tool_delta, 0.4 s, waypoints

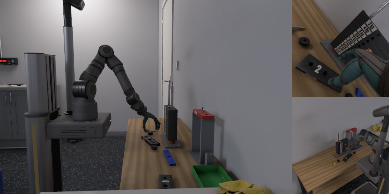R 28 355 1295, 1 100 1, 97 -1 22, 61, tips 13 4 104, 20 76 106, 5 79 105. Base. Camera 438, 0 13 99, 100 0 0

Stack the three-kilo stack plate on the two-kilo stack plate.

R500525344502495531501t500499501i500501500m500497500 B500500500
